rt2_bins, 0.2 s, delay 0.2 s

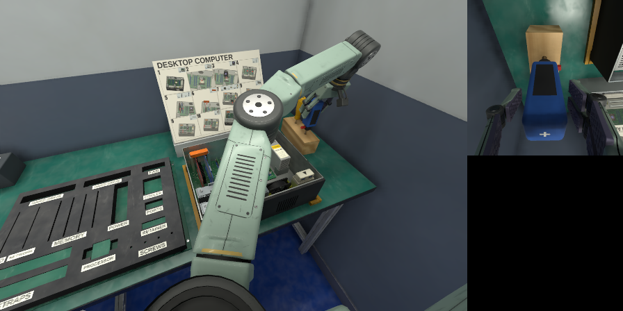R 709 -538 150, 37 -4 -93, 11 99 0, 66. Base. Camera 233 -30 513, 67 -26 -69, -36 -93 0

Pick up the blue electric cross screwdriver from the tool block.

0 128 128 128 128 128 130 200 128 128 128
